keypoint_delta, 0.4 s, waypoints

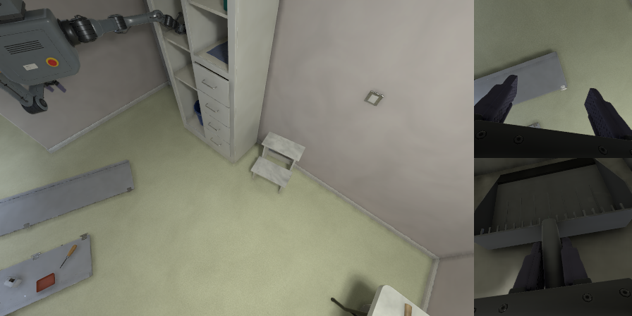R -405 821 1815, 51 62 60, 76 0 -65, 26. L -1387 1028 1297, 6 99 13, 99 -5 -9, 94. Base. Camera 2073, 2 84 55, 100 -2 0

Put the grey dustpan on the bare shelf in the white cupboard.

R500508500520497484481497518 L500500500 B500500500
